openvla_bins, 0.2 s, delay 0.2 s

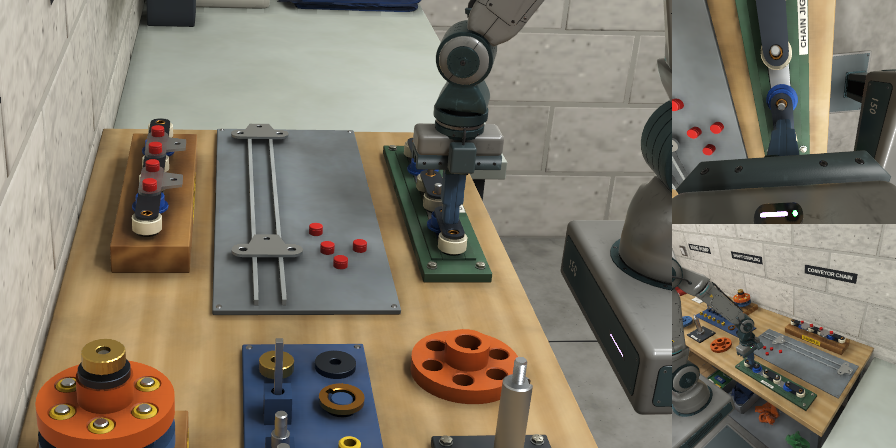R 154 -15 1504, -5 89 45, 100 0 9, 0. Base. Camera 698, 5 -89 -44

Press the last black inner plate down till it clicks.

128 134 131 128 128 128 1 128 128 128
